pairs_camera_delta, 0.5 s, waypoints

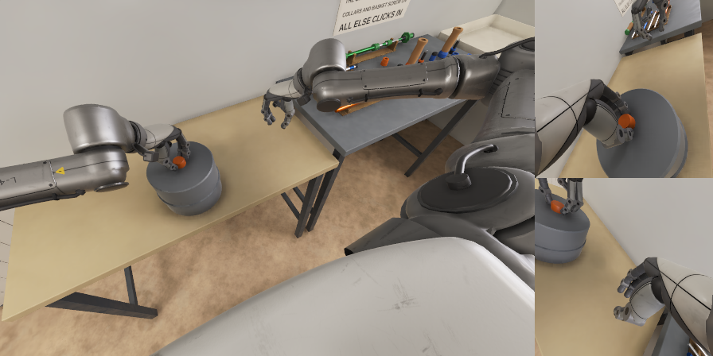R 31 -172 679, -1 57 82, -83 -46 32, 26, tips 15 30 134, 26 72 135, 7 72 135, -11 43 71. L -242 -47 605, 1 56 83, -32 79 -53, 23, tips 15 -30 134, 25 -69 135, 6 -69 135, -11 -47 60. Base. Camera 626, 0 -57 -82

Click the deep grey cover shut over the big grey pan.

R: position x=+0 y=+0 z=+3 rotation rx=-0.1 ry=+0.0 rz=+0.0 grip=+1 thumb thumb_x=+0 thumb_y=+0 thumb_z=+0 index index_x=+0 index_y=-1 index_z=+0 middle middle_x=+0 middle_y=+0 middle_z=+0 ring ring_x=+0 ring_y=+0 ring_z=-1 | L: position x=-2 y=-3 z=-5 rotation rx=-0.6 ry=-0.6 rz=+0.3 grip=-14 thumb thumb_x=+3 thumb_y=-27 thumb_z=-9 index index_x=-1 index_y=+13 index_z=-4 middle middle_x=+0 middle_y=+11 middle_z=-4 ring ring_x=+0 ring_y=+1 ring_z=+0 | base forward=+0 left=-1 turn_left=+0.0
